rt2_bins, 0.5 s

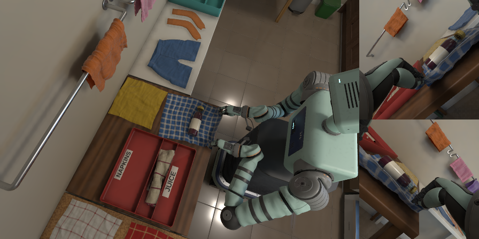R 407 -82 52, 49 0 -87, 87 0 49, 0, tips 8 40 103, 17 33 102, 3 43 107. L 407 102 51, 49 0 -87, -87 0 -49, 0, tips 11 -41 103, 18 -42 106, 3 -41 107. Base. Camera 559 425 1024, 4 -38 -92, -95 -31 8

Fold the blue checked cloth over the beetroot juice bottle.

0 149 128 149 128 172 127 255 128 128 128 128 128 128 128 128 128 148 128 148 128 172 128 255 128 128 128 128 128 128 128 128 128 128 128 128
